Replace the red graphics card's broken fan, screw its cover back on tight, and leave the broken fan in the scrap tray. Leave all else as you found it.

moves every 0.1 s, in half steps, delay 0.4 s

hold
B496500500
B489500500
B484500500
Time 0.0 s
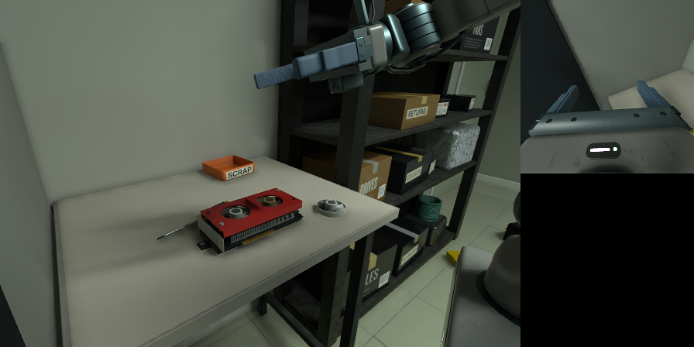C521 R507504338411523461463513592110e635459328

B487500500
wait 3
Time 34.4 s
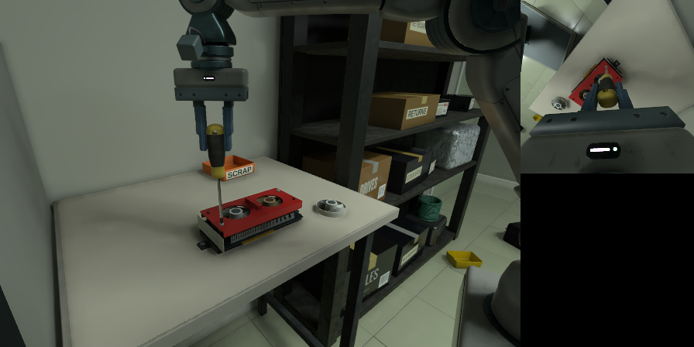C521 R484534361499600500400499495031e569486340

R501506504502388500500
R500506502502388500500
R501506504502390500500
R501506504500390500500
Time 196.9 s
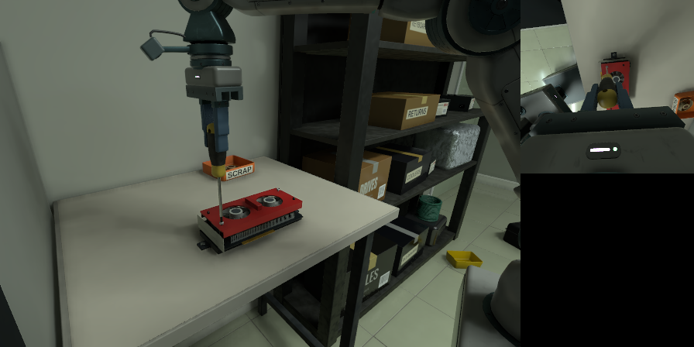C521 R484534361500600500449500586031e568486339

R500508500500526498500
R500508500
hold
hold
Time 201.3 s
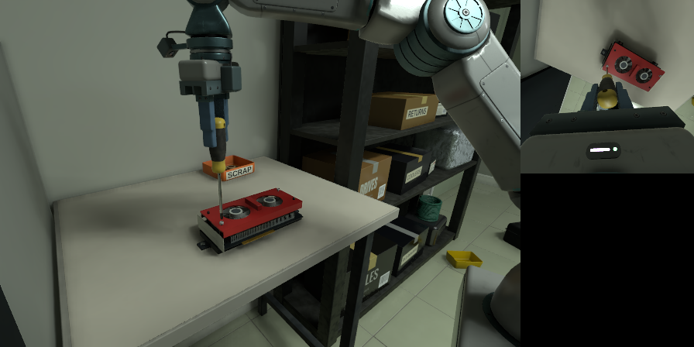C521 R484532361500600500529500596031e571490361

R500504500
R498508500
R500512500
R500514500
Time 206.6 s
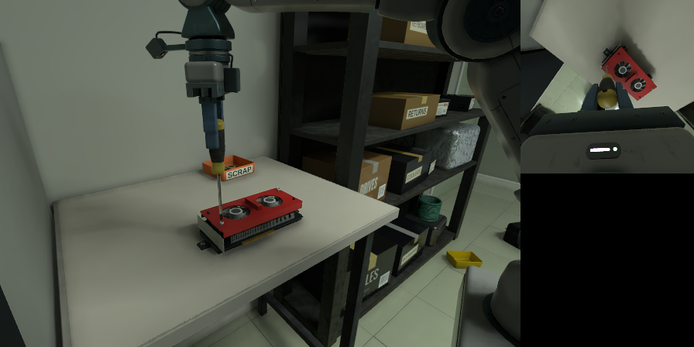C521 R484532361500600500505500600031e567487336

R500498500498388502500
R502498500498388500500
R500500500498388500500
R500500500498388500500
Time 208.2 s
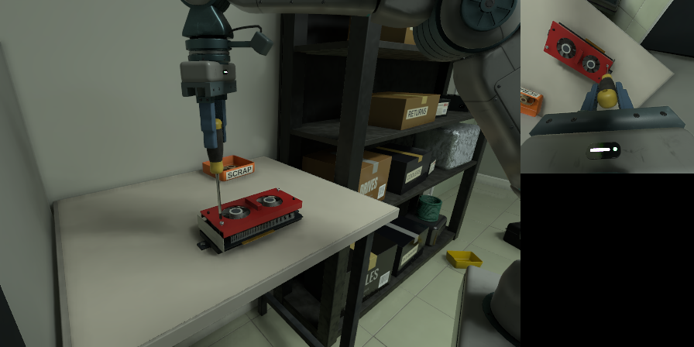C521 R484532361500600500485500401031e570487347

R500500500498388502500
R500500500498388502500
R502498500498388500500
R502498500500388500500
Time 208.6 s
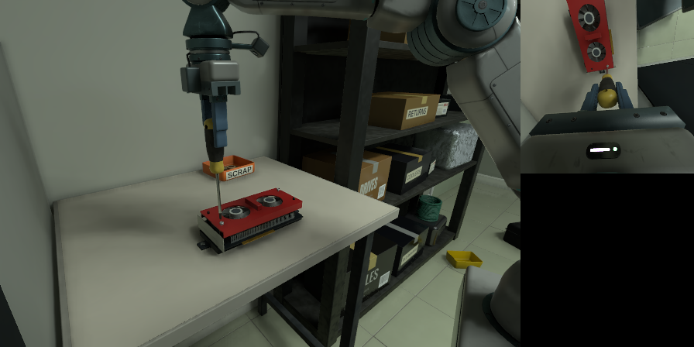C521 R484532361500600500561500421031e570487352

R500498500498388502500
R500498500498388502500
R500498500498386500500
R500500500500386500500
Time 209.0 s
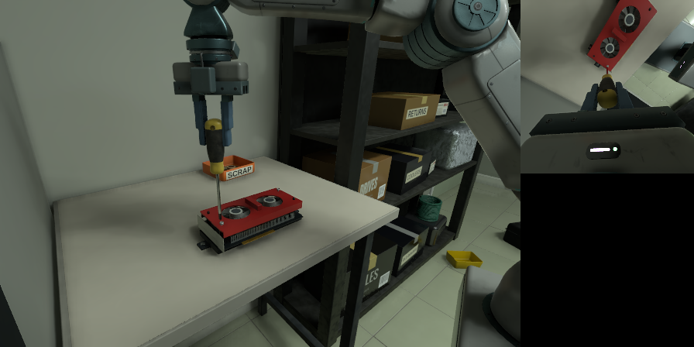C521 R484532361500600500599500489031e570488355

R500498500498390500500
R502498500498402500500
R500498500498420500500
R500500500500452500500
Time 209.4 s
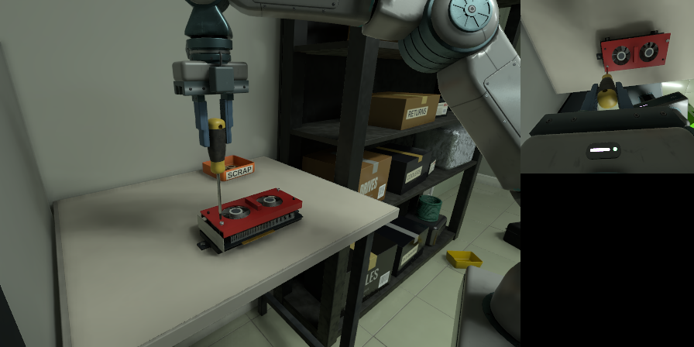C521 R484532361500600500576500565031e571489359

hold
hold
R502498500500500500500
hold
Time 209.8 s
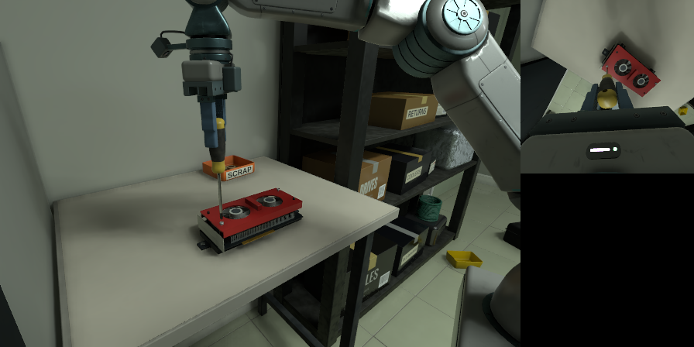C521 R484532361500600500516500599031e570491362

R500500500
R500504500
R500510500
R500514500500502500500
R502510500500514500500
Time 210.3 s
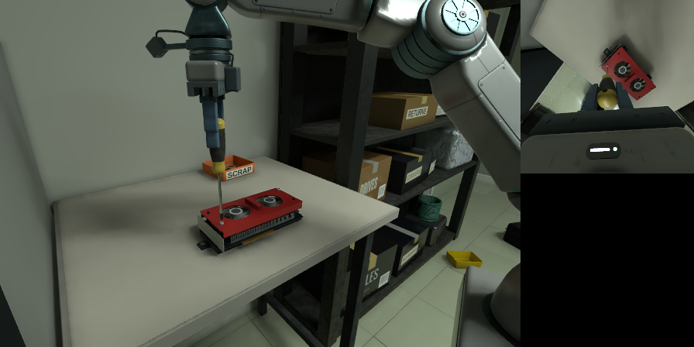C521 R484532361500600500508500600031e570491362

R502504500500532500500
R500504500500552500500
R500504500500570500500
R500504500500590500500
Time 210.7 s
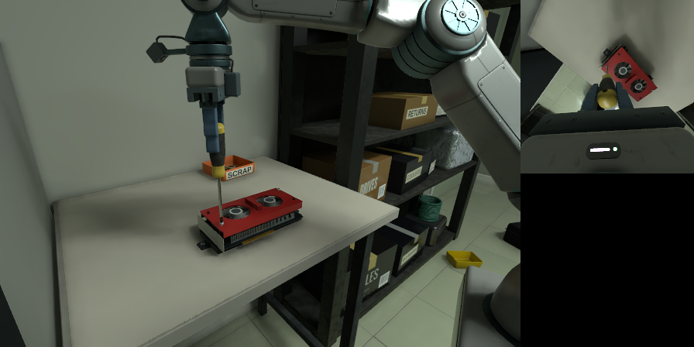C521 R484534361500600500509500600031e570491362

R500504500502604498500
R498504500502610498500
R500504500502610500500
R500504500500612500500
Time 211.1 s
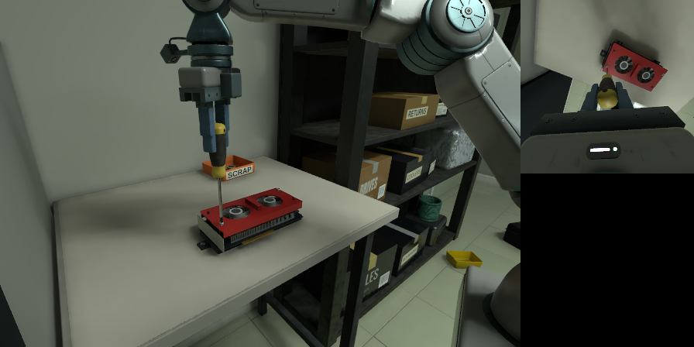C521 R484534361500600500548500588031e571490361

R500504500502612500500
R498504498502612498500
R498504498502610500500
R498504500502610500500
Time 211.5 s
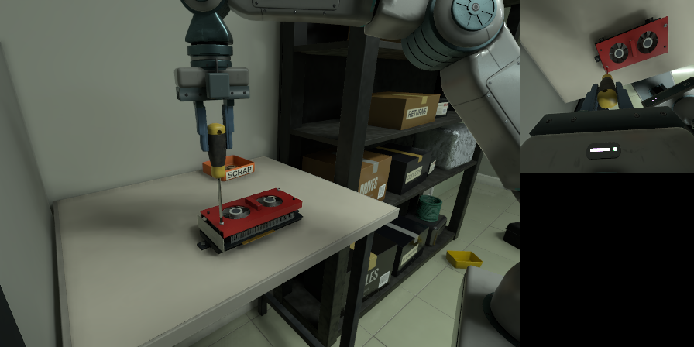C521 R484534361500600500596500529031e571488357

R498504500502612500500
R498504500502612500500
R500504500502612502500
R500504500502612502500
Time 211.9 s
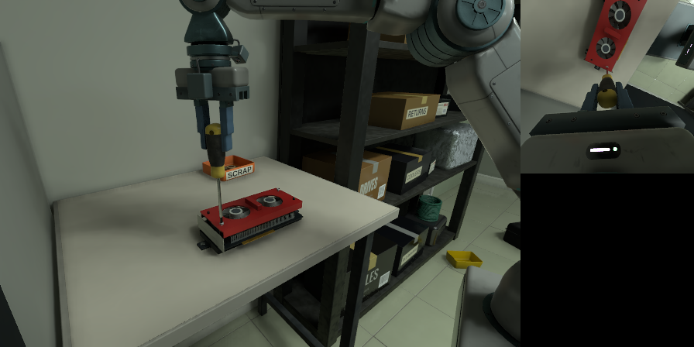C521 R484534361500600500588500452031e571487353

R498504500502612500500
R498504500502610500500
R498504502502610500500
R500504502502612500500
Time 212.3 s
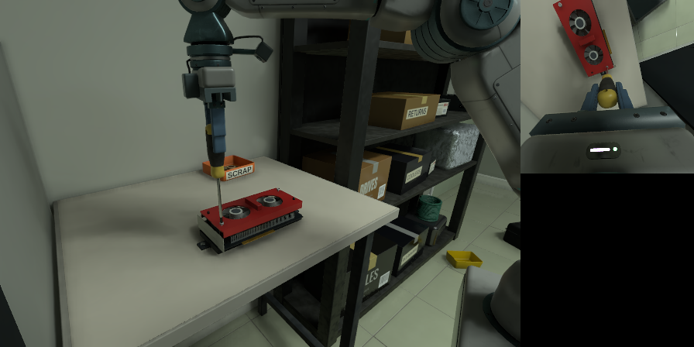C521 R484534361500600500527500404031e570487350

R498504502502612500500
R500504500504612499500
R500504500504612499500
R498504502502612500500
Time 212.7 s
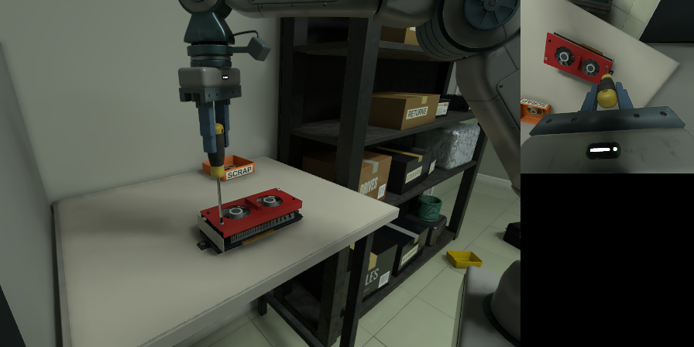C521 R484534361500600499451500413031e570486347

R498504502502612500500
R500504502502610498500
R500504500504610498500e499500490
R500504500504612498500
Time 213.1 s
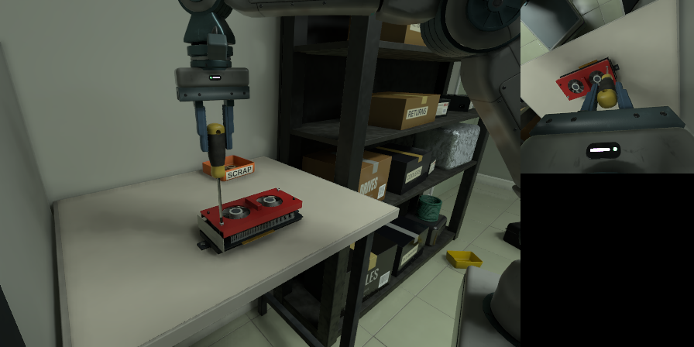C521 R484534361500600500403500475031e569486343

R500504500502612498500
R500504502502612500500
R500504500502608500500
R500504500502598498500
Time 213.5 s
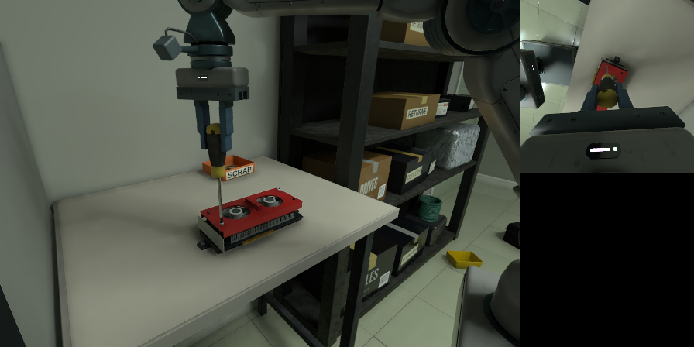C521 R484534361500600500414500551031e569486341

R500504500502584498500
R500504500502564498500
R500504500502546500500
R498504500500526500500
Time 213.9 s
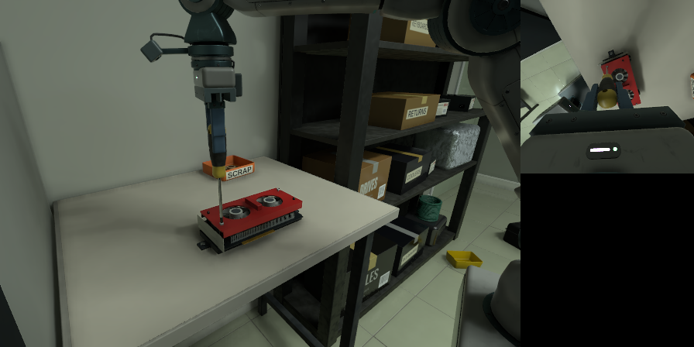C521 R484534361499600500474500597031e568486338

hold
hold
R500504500500500500500
R500502500
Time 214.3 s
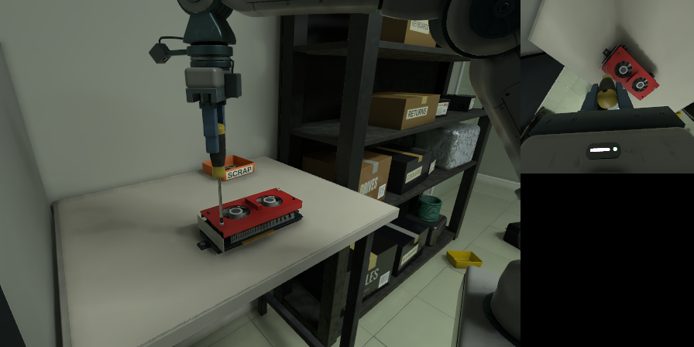C521 R484534361500600500516500599031e567486336

R500496500500498500500
R500488500500494500500
R500486500500482500500
R500490500500468500500
R500496500500448500500
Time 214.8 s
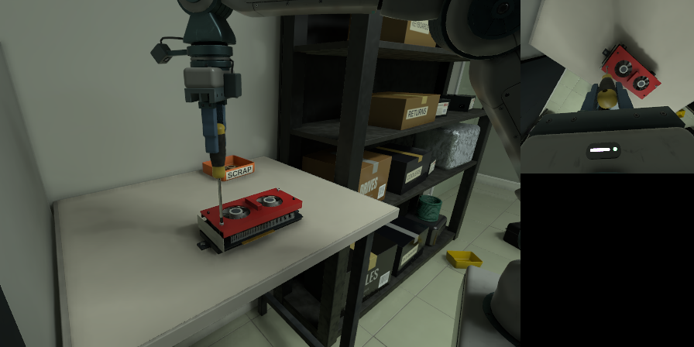C521 R484534361500600500518500598031e567487336

R500498500498428500500
R502498502498410500500
R500498500498396500500
R500498500498390502500
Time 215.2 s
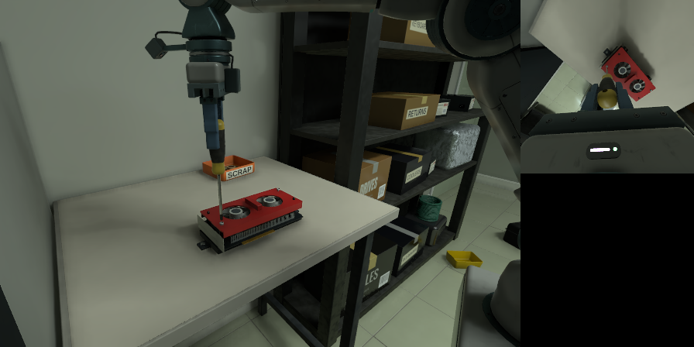C521 R484532361500600500501500600031e567487337

R500498500498388500500
R502498502498388500500
R500500500498388500500
R500498500498388500500
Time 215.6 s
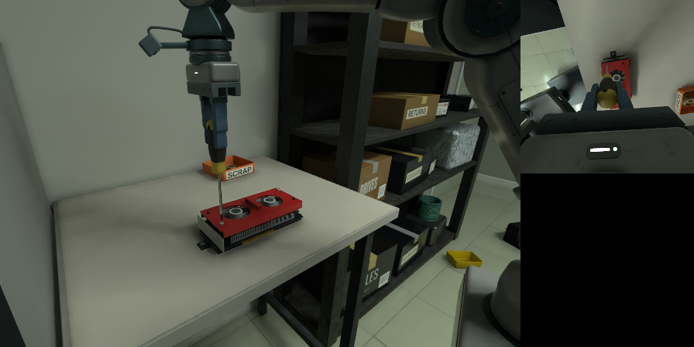C521 R484532361500600500438500579031e568487339

R500498500498388500500
R500500500498388500500
R502500500498388500500
R502498500498388500500
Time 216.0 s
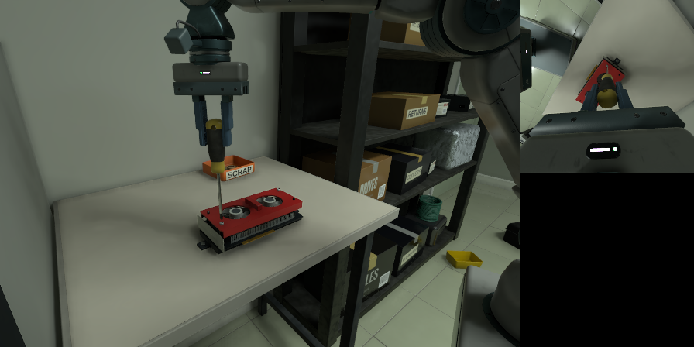C521 R484532361500600500400500510031e569486342

R500498500498388500500
R500498500498388502500
R500500500498388502500
R502498500498388500500
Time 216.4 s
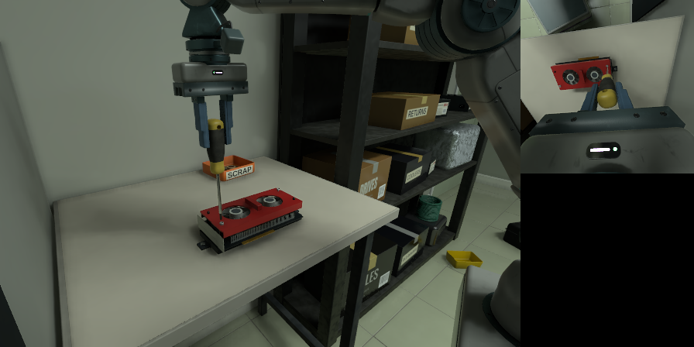C521 R484532361500600500424500435031e569486345

R500498500500388500500
R500498500500388500500
R502498500498388500500
R500500502498388500500
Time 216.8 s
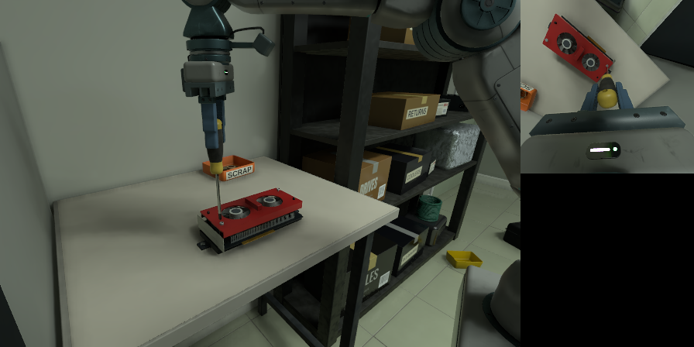C521 R484532361500600500495500400031e570486348

R500500500498388500500
R500498498498388500500
R500498500498388502500
R500498500498388502500
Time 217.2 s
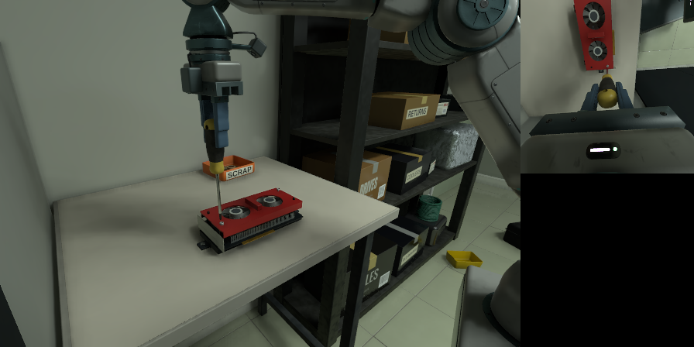C521 R484532361500600500569500427031e570487351

R502498500498388500500
R500498500498388500500
R500500502498388500500
R502498500498388502500
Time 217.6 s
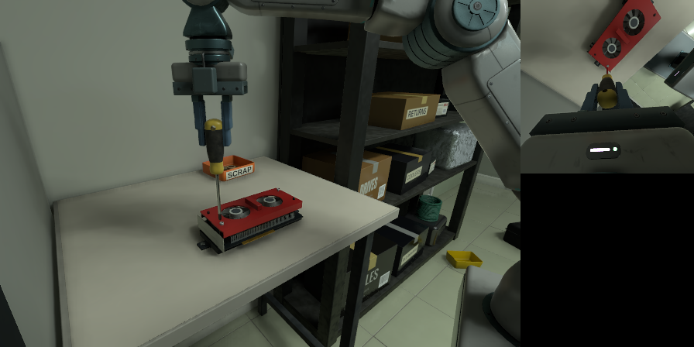C521 R484532361500600500600500500031e570488355

R500498498498390502500
R500498500500400500500
R500500502500418500500e497510521
R502498500500452500500
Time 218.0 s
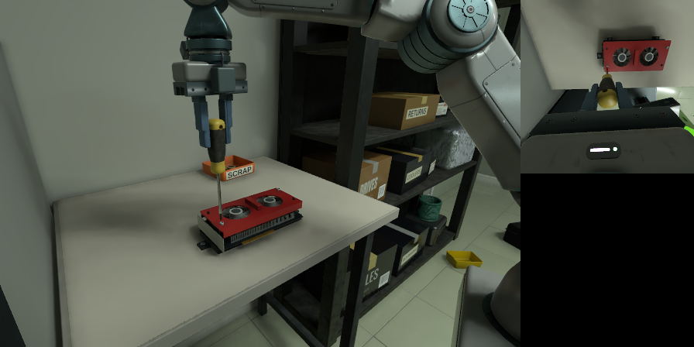C521 R484532361500600500569500572031e570489358

R502498500498482500500
hold
R500500500500500500500
R500498502
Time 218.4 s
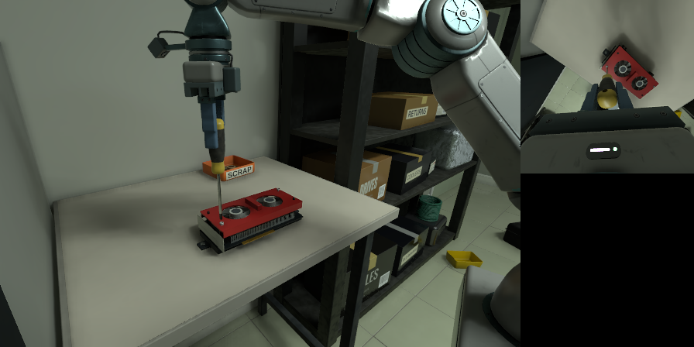C521 R484532361500600500511500599031e570491362

R500502502
R500506502
R500512502
R500514500500502500500
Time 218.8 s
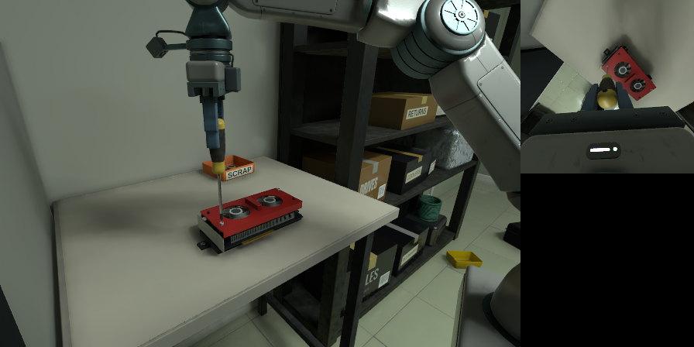C521 R484532361500600500507500600031e570491363

R502510500500516500500
R502504500502532500500
R500504500502552500500
R500504500502570498500
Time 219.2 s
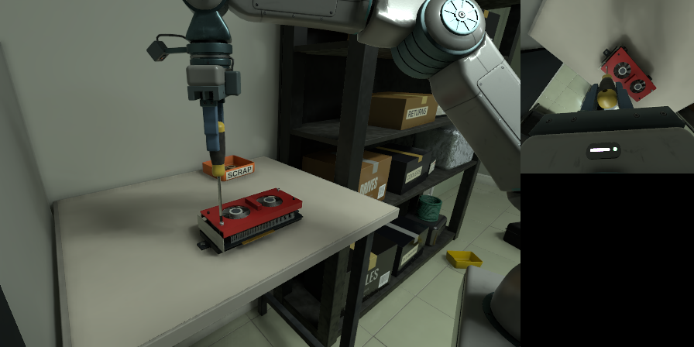C521 R484534362500600500507500600031e571491363

R500504500502590498500
R500504500502604498500
R500504500502610500500
R500504500502610500500
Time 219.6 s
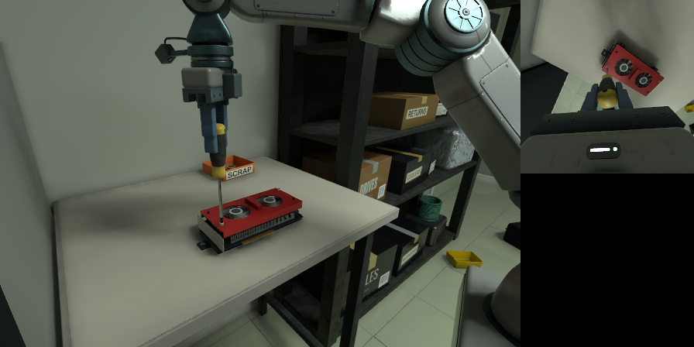C521 R484534361500600500534500594031e571490362

R500504500502610500500
R500504500502612500500
R498504500502612500500
R498504500502612500500
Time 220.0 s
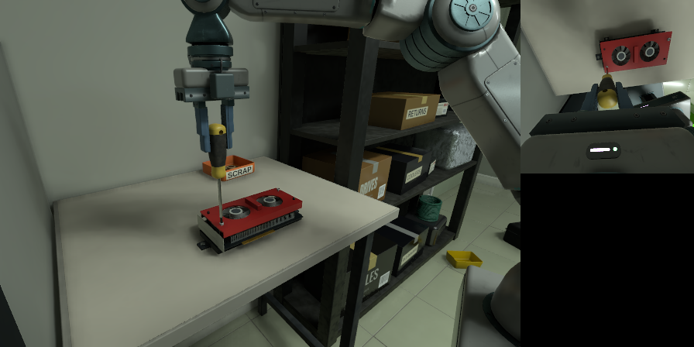C521 R484534361500600500588500547031e571489359

R498504500502612500500
R500504500502612500500
R498504500502610500500
R498504500502610500500
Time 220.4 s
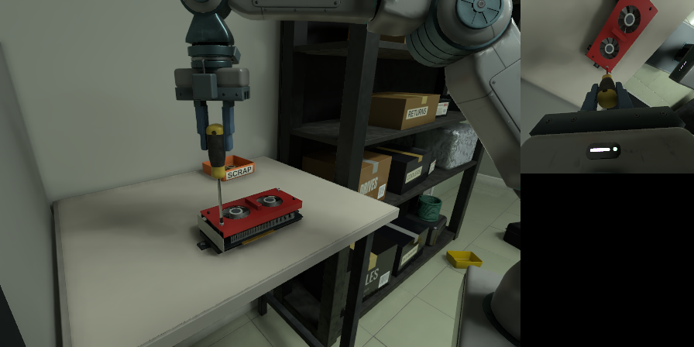C521 R484534361500600500595500470031e571487355

R498504502502612500500
R498504502502612500500
R498504502502612500500
R500504500504612499500
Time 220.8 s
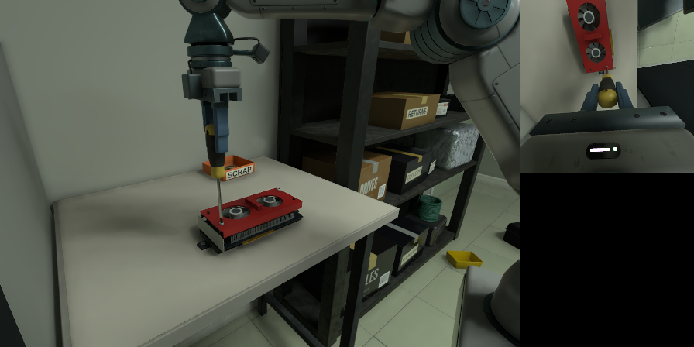C521 R484534361501600500546499411031e571487351

R500504500504612499500
R500504502504610499500
R498504502504610499500
R498504502504612499500
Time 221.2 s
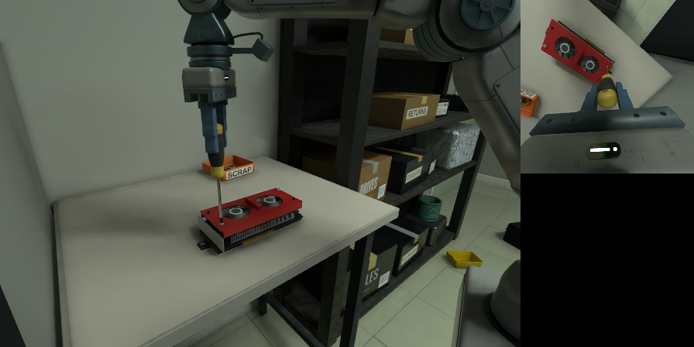C521 R484534361501600499478499402031e570487348

R500504502504612499500
R500504502504612499500
R500504502504612498500
R500504502502612498500
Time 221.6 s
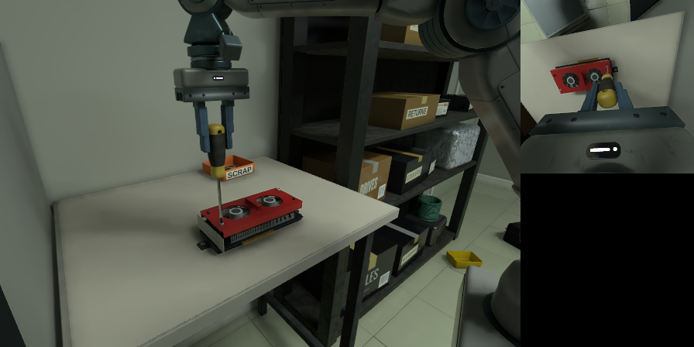C521 R484534361500600499411500455031e570486345

R500504502502610498500
R500504502504610498500
R500504500504612498500
R502504502504610498500
